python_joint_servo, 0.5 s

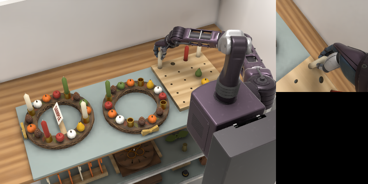R joints 80 29 -90 74 -120 52 -141, 644 -86 967, 0 0 -100, 96 26 0, 14, tips 13 27 104, 19 54 105, 5 54 104, -8 34 53, -17 33 47. Torso joints 721. Base. Camera -514 516 2074, 64 -27 -72, -40 -92 -1
arm.servo_j([1.397, 0.505, -1.576, 1.288, -2.090, 0.902, -2.455])
arm.gripper.move(0.014)
arm.move_thumb(0.013, 0.027, 0.104)
arm.move_index(0.019, 0.054, 0.105)
arm.move_middle(0.005, 0.054, 0.104)
arm.move_ring(-0.008, 0.034, 0.053)
arm.move_little(-0.017, 0.033, 0.047)
torso.move(0.721)
base.move(0.000, 0.000, 0.000)

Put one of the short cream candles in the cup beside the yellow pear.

arm.servo_j([1.519, 0.492, -1.549, 1.438, -2.062, 1.074, -2.347])
arm.gripper.move(0.000)
arm.move_thumb(0.014, 0.037, 0.101)
arm.move_index(0.019, 0.047, 0.104)
arm.move_middle(0.005, 0.047, 0.102)
arm.move_ring(-0.008, 0.034, 0.050)
arm.move_little(-0.018, 0.033, 0.045)
